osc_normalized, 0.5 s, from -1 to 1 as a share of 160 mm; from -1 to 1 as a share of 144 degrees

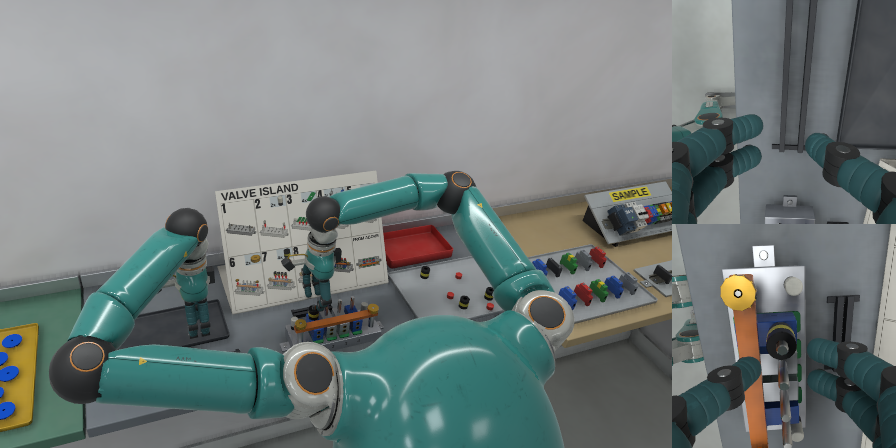R 397 96 123, 5 -1 -100, 100 2 5, 30, tips 0 -24 145, 12 23 147, -12 23 146. L 362 365 154, 0 0 -100, 100 0 0, 28, tips 0 23 145, 12 -22 147, -12 -23 147. Base. Camera -485 438 982, 76 -32 -57, -35 -94 7

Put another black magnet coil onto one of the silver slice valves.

[0.233, -0.673, 0.025, 0.000, 0.000, 0.000, 0.51, 0.000, 0.000, 0.000, 0.000, 0.000, 0.000, 0.000, 0.000, 0.000, 0.000, 0.000, 0.000, 0.000, 0.000, 0.000, 0.55, 0.000, 0.000, 0.000, 0.000, 0.000, 0.000, 0.000, 0.000, 0.000, 0.000, 0.000, 0.000]
